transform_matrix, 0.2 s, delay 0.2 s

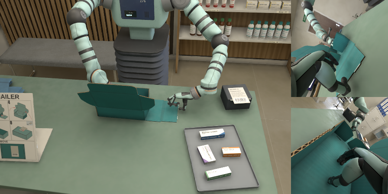R 499 -26 15, 4 0 -100, 8 100 1, 46, tips 12 10 105, 18 68 105, 4 68 105. L 491 253 21, 31 -34 -89, 0 93 -36, 25, tips 14 -13 91, 13 -66 92, 5 -37 62. Base. Camera 1462 311 967, -73 -15 -67, -17 98 -4
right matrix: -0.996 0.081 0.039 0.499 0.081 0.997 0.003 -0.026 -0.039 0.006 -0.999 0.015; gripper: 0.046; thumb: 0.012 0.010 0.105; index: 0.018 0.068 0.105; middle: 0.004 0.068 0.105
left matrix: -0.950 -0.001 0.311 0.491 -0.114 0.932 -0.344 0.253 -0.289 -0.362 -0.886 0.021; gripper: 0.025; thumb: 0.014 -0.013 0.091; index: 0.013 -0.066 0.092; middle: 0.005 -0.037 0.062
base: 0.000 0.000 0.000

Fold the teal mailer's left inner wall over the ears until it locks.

right matrix: -0.996 0.081 0.038 0.499 0.081 0.997 0.013 -0.025 -0.036 0.016 -0.999 0.002; gripper: 0.031; thumb: 0.014 0.020 0.104; index: 0.017 0.070 0.106
left matrix: -0.950 -0.015 0.313 0.487 -0.098 0.963 -0.250 0.250 -0.298 -0.268 -0.916 0.006; index: 0.014 -0.066 0.091
